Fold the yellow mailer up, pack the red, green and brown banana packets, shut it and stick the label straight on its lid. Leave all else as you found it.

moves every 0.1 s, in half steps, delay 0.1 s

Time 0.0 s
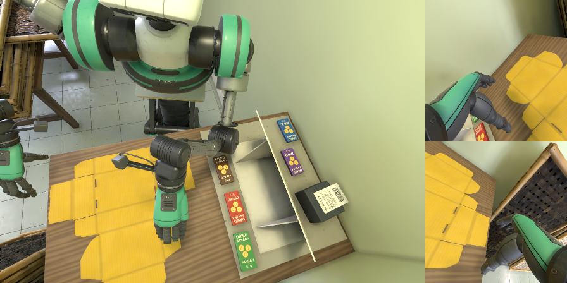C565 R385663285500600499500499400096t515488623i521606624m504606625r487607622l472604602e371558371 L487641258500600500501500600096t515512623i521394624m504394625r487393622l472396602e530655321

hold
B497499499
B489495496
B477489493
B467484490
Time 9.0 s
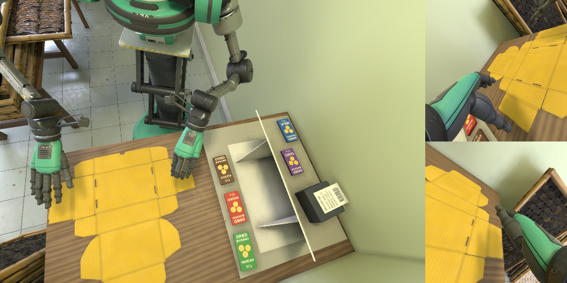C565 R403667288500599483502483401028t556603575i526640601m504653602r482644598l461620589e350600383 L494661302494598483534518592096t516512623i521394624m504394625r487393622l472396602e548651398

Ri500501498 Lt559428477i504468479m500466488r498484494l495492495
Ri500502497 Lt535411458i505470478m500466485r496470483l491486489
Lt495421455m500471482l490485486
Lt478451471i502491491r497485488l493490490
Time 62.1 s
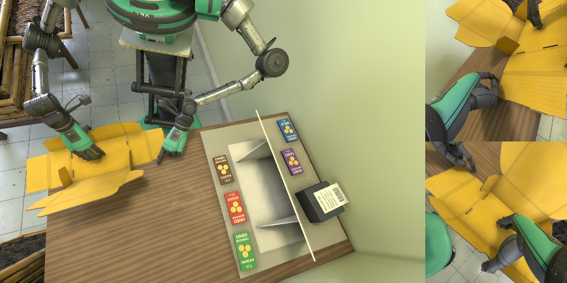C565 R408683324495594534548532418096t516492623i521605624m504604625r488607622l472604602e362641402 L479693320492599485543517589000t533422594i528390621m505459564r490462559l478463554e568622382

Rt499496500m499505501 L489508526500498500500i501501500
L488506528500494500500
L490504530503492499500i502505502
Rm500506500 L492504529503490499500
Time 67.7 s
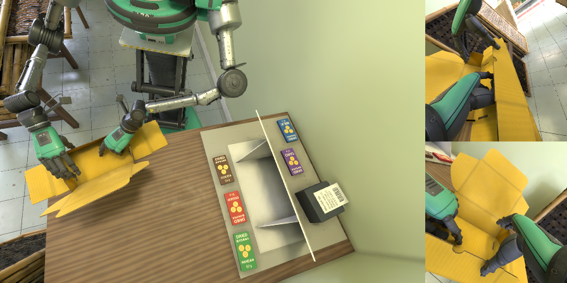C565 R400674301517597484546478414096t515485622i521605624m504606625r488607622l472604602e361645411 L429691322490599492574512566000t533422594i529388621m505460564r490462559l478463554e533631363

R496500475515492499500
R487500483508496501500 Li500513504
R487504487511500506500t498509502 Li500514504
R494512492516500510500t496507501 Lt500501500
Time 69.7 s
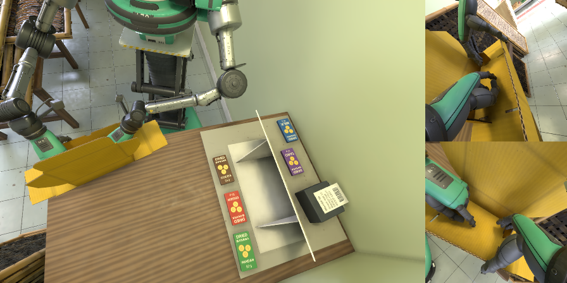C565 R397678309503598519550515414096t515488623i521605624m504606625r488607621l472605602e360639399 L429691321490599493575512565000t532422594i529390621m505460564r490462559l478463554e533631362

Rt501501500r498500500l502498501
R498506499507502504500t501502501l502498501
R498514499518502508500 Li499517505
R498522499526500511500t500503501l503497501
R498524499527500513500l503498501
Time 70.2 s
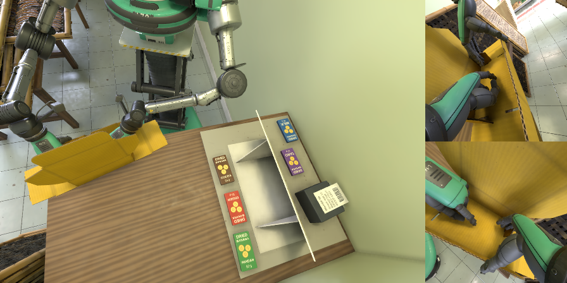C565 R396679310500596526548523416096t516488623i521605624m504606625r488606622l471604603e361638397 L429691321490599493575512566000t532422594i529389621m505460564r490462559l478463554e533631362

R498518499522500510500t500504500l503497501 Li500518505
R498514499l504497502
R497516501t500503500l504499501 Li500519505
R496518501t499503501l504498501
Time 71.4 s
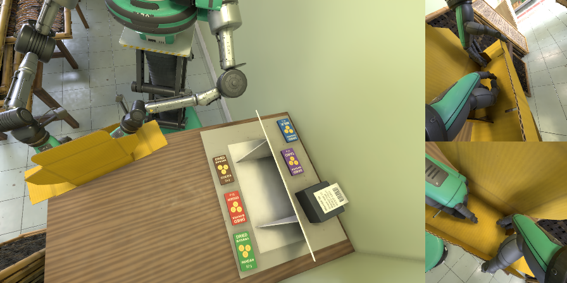C565 R396680310495594534547532418096t515491623i521605624m504606625r489607621l471603603e364637392 L429691322490599493574512566000t532422594i529389621m505459564r490462559l478463554e533631362

hold
Rr495498501l506501499
Rr495497501l506500500
Rt499502500l506500500
Rr495497501l506501499 Li499521505
Rr495497501l506502498
R496518501r495497501
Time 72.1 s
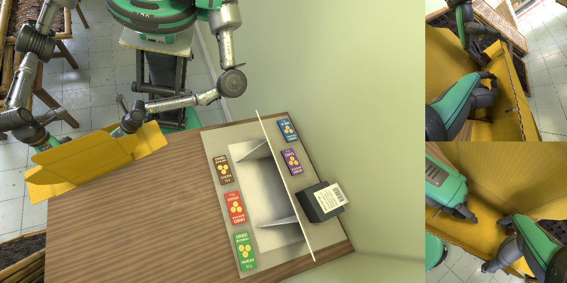C565 R396680310494594533547532418096t515490623i521605624m504606625r488608622l471603603e364637392 L429691321490599493574512566000t532422594i529390621m505459564r490462559l478463554e533631362

Rt500502500r495497501 Li499522505
hold
Rt500502501l506503498
hold
Rl506503498
Rl506503498
Rt499502500l506503498
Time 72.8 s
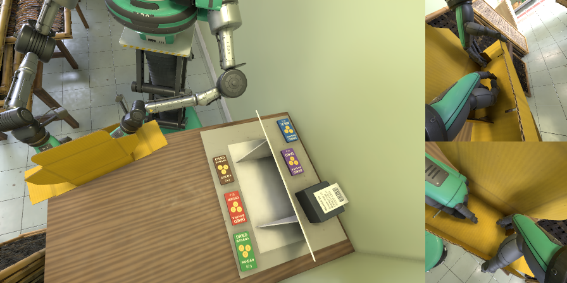C565 R396680310494594533547532418096t516491623i521605624m504606625r488607622l471604602e364637392 L429691321490599493574512566000t532422594i529390621m505460564r490462559l478463554e533631362

hold
Rl506503498
Rr495497500 Li500522505
hold
Li500523505
Rt500501500l507502499
Rl507501499 Li499523505
Rr494499501l506501499
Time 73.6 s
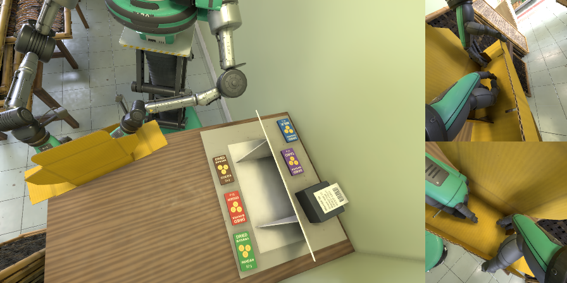C565 R396680310494594533547532418096t515492623i521605624m504606625r488605621l471605602e364637392 L429691321490599492574512566000t532422594i529390621m505460564r490462559l478463554e533631362

Rl506502499
Rr494500501
Rl505502499
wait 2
R496518501l505501499
Rl505502499
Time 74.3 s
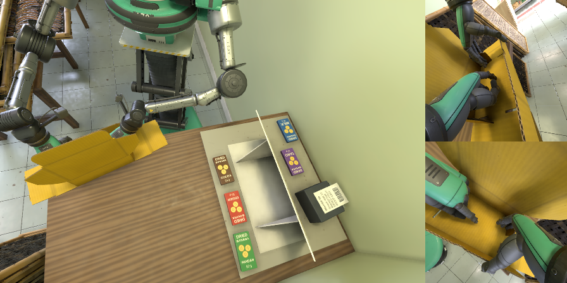C565 R396680310494594533547532418096t515491623i521605624m504606625r487608622l471604602e364637392 L429691321490599493574512566000t532422594i529390621m505460564r490462559l478463554e533631362

hold
Rl505501500
Rr495497501
hold
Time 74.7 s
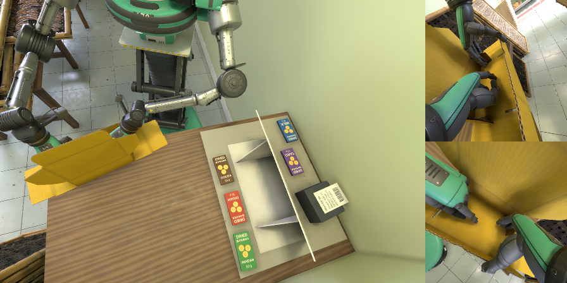C565 R396680310494594533547532418096t515491623i521605624m504606625r487607622l471603603e364637392 L429691321490599493574512566000t532422594i529390621m505460564r490462559l478463554e533631362

R496518501
Rl504502499
Rl504501499
Rl505500500
Rl506498501
Rr496498501
Rl507497501
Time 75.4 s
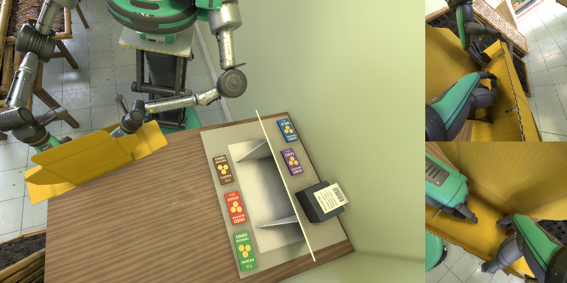C565 R396680310494594533547532418096t515491623i521605624m504606625r487607622l470603603e364637392 L429691321490599493574512566000t532422594i529390621m505460564r490462559l478463554e533631362

Li498523505
hold
Rl506499500
Rr496499500
hold
hold
R496520501 Li499524505
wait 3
Rr496500500
hold
hold
Rl505498501
hold
Rl505498501
Rr496500500l505499500
hold
Rr495501500
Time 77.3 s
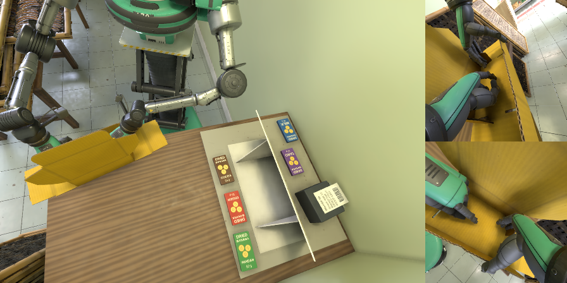C565 R396680310494594533547531418096t515491623i521605624m504606625r488606622l471602604e364637392 L429691321490599493574512566000t532422594i528390621m505460564r490462559l478463554e533631362

Li500524505
Rl504500500
Rl504501500
Rl504501499
Rl504502499
Rr496500499
Rl503502499
R496518501l503502499
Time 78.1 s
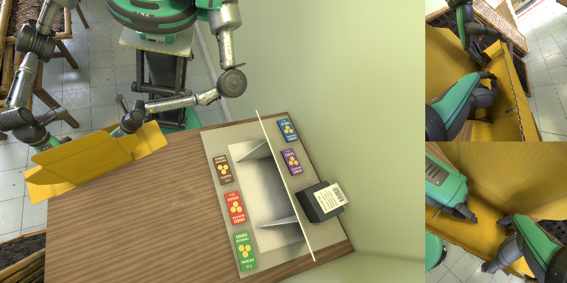C565 R396680310494594533547531418096t515491623i521605624m504606625r487607622l470603603e364637392 L429691321490599492574512566000t532422594i529390621m505459564r490462559l478463554e533631362

Li499524506
hold
R496518499r496500501l504501500
Li499522505
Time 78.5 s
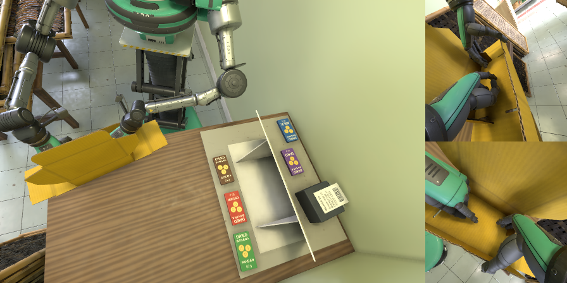C565 R396680310494594533547532418096t515491623i521605624m504606625r487607621l470604602e364637392 L429691321490599492574512566000t532422594i529391622m505460564r490462559l478463554e533631362

Rl505500500
R496516501r496498501l506500501
R496518501
Rl505500500 Li499521504
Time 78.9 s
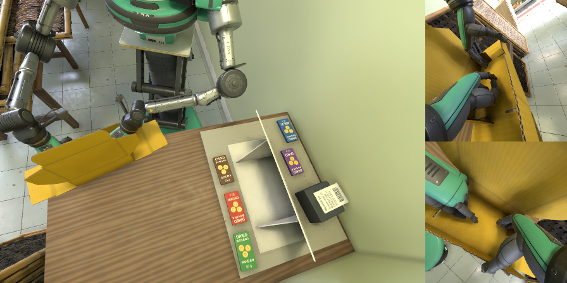C565 R396681310494594534547532418096t515490623i521605624m504606625r487608621l470604602e364637392 L429691321490599492574512566000t532422594i529391622m505460564r490462559l478463554e533631362

R496518501l505501499
hold
R496520501r496498500l506501499
Rl506500500
hold
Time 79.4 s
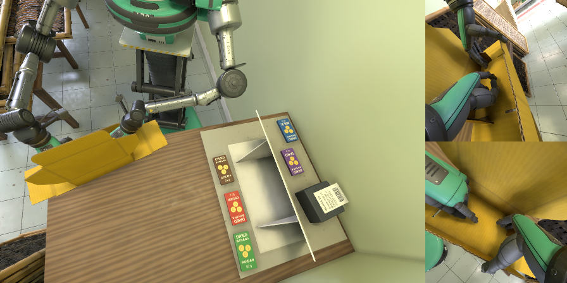C565 R396681310494594534547532418096t515490623i521605624m504606625r488607622l470605602e364637392 L429691321490599492574512566000t532422594i529391622m505460564r490462559l478463554e533631362

hold
hold
R496518501l507499500 L509486511505498491500
L512450521502494494500
Rr495500501 L517430529492488504500i498516502
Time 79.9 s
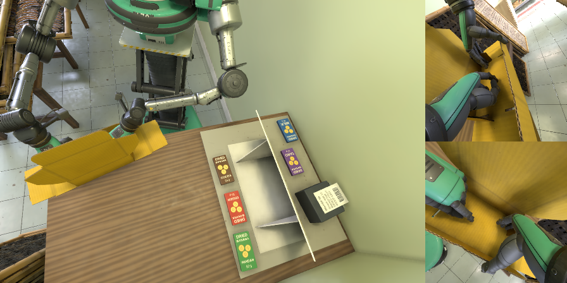C565 R396681310494594533547532418096t515490623i521605624m504606625r488606621l470604602e364637392 L430688323492599493574511567000t532422594i529405625m505460564r490462559l478463554e534631362

L525432538485480512500i500493499e545504522
R499516504r495500501l507498501 L531444551482476515500i500488498e549514536
L534454560482476517500i500486498e548522546
R497518503r496499500 L541474573480480516500i501488497e550528557
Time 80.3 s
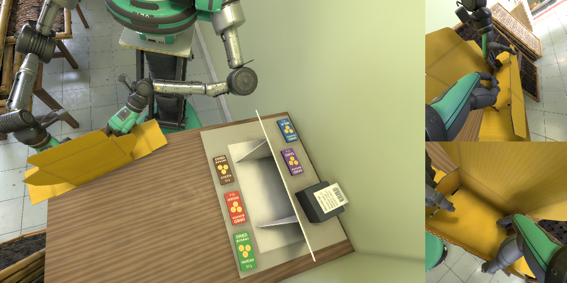C565 R396681309494594534547533418096t515490623i521605624m504606625r487607622l470604602e364637392 L435675332484597480562525574000t532422594i528402625m505459564r490462559l478463554e542632367

Rt501502501 L544494583480484514500i501490497e549530566
L539506589481484513500e540532569
R497518503509502499500l506499500 L530512593483484511500e525536568
R497520503 L510520594484486509500e502542562
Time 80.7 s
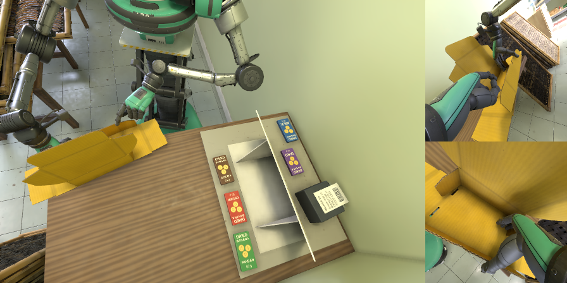C565 R396681309494594534547532418096t516490623i521605624m504606625r487606622l470603603e364637392 L444673349477591465549542577000t532422594i529391622m505459564r490462559l478463554e552638380

L496526587487488508500e484546554
L491540556492492504500e483534538
Rr496501499l506500500 L497556520497496501500e490518522
L501562498e496506511
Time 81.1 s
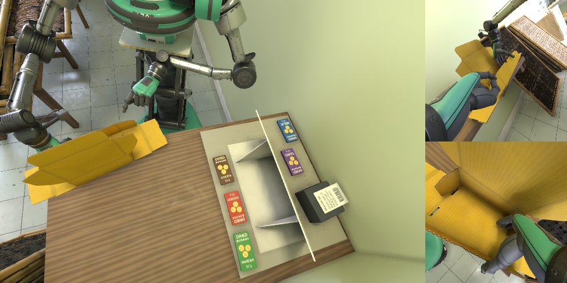C565 R396682309494594534547532418096t516489623i521605624m504606625r487606622l470603603e364637392 L444680364476587456541550576000t532422594i529391621m505460564r490462559l478463554e551646391

Rl506500500 L506558489e502500505
R497518503t500503500 L519536470502506501500e523482493
Rr497501500 L532512450502512501500e544460481
L535498436500518500500e551448475
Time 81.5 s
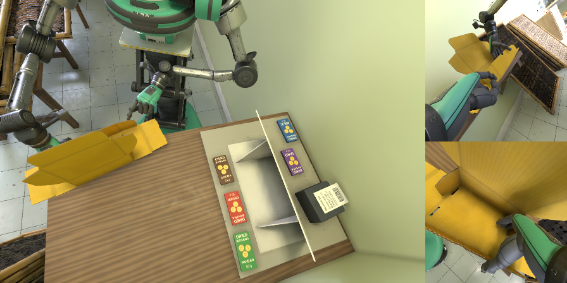C565 R396682310494594534547533418096t516491623i521605624m504606625r487607621l470604602e364637392 L446689361475586456543550575000t532422594i529391621m505460564r490462559l478463554e552646392

Rt500502501 L530498438500520500500e546448478
Rl506500500 L518498460500514500500
Rl506500500 L506498483
R498518506
